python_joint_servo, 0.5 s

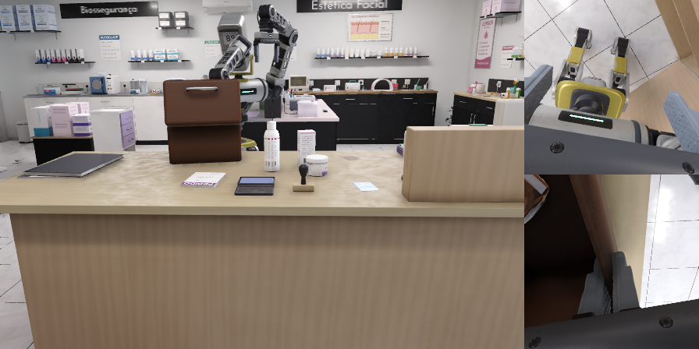R joints 139 -17 130 107 51 65 61, 397 -358 1057, 5 7 -100, -83 56 0, 5. L joints 158 6 -105 75 -23 104 -112, 279 -17 1326, 0 0 -100, 0 -100 0, 110. Torso joints 420. Camera 1740 -1332 1305, -73 63 -26, 66 75 -2
right.servo_j([2.429, -0.302, 2.274, 1.872, 0.893, 1.139, 1.056])
right.gripper.move(0.005)
left.servo_j([2.756, 0.105, -1.837, 1.302, -0.409, 1.811, -1.961])
left.gripper.move(0.110)
torso.move(0.420)

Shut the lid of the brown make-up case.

right.servo_j([2.496, -0.315, 2.295, 1.970, 0.859, 1.111, 0.855])
right.gripper.move(0.040)
left.servo_j([2.757, 0.105, -1.837, 1.303, -0.409, 1.811, -1.961])
